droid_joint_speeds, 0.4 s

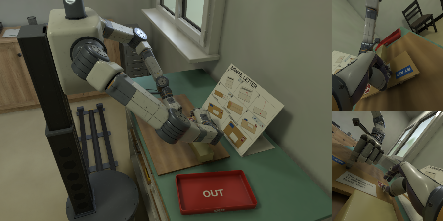R joints 51 35 -90 56 -5 60 53, 536 -93 51, 6 70 -72, 6 71 70, 18, tips 15 30 125, 24 64 125, 7 64 126, -10 40 66, -21 39 60. L joints 63 25 -111 91 -46 6 104, 420 -88 39, 4 -38 -92, -8 92 -38, 0, tips 21 -44 80, 19 -43 123, 7 -44 74, -10 -40 66, -23 -38 59. Torso joints 791. Base. Camera 58 -1005 854, 27 76 -60, 95 -32 2

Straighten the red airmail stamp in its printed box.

[0.00, -0.02, 0.00, -0.01, 0.00, -0.01, 0.00, 0.80, 0.000, 0.000, 0.000, 0.000, 0.000, 0.000, 0.000, 0.000, 0.000, 0.000, 0.000, 0.000, 0.000, 0.000, 0.000, 0.00, 0.00, 0.00, 0.00, 0.00, 0.00, 0.00, 1.00, 0.000, 0.000, 0.000, -0.001, -0.003, 0.000, 0.000, 0.000, 0.000, 0.000, 0.000, 0.000, 0.000, 0.000, 0.000, 0.000, 0.000, 0.000, 0.000]
